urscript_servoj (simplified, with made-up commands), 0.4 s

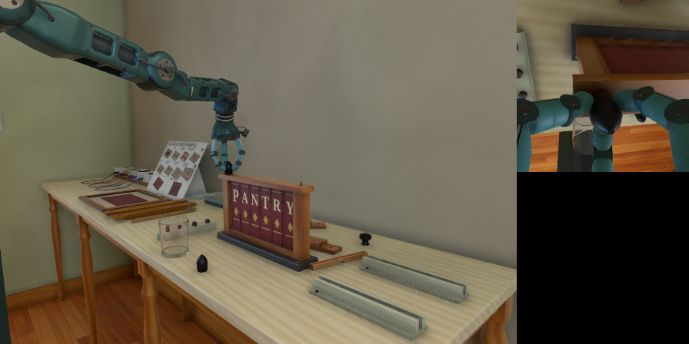R joints -59 69 22 21 -74 126, 379 531 235, 9 -20 -98, 34 -92 21, 22, tips 0 -18 150, 18 10 152, -16 9 151. Torso joints 826. Base. Camera 600 -591 364, -11 99 -13, 99 11 -2
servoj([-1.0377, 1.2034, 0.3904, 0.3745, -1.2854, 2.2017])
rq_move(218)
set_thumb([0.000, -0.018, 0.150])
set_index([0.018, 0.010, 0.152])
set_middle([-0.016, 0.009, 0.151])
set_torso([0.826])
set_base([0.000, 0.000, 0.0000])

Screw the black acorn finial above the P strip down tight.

servoj([-1.0486, 1.1864, 0.4375, 0.1777, -1.1861, 2.7445])
rq_move(243)
set_thumb([0.000, -0.009, 0.145])
set_index([0.002, 0.001, 0.142])
set_middle([-0.002, 0.001, 0.143])
set_base([0.000, 0.000, 0.0004])
